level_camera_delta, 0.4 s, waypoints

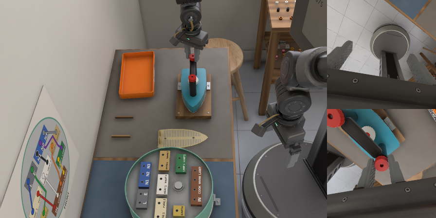R 13 1005 1042, -1 100 -1, -84 0 55, 26. L 225 878 553, 0 100 0, -27 0 96, 110. Base. Camera 1930, -8 78 62, 100 10 0

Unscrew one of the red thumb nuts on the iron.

R503500502501387500489 L501500500500500500500 B500500500
